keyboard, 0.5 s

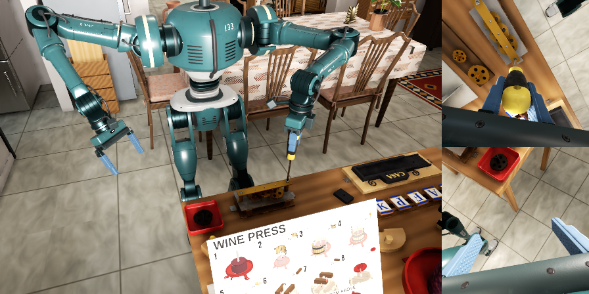R -312 639 759, 45 86 -24, -48 1 -87, 110. L 222 574 752, 1 100 1, 50 -1 87, 33. Base. Camera 816, -1 61 79, 100 1 0

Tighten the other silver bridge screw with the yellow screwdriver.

L> a2 w1 e56 x33
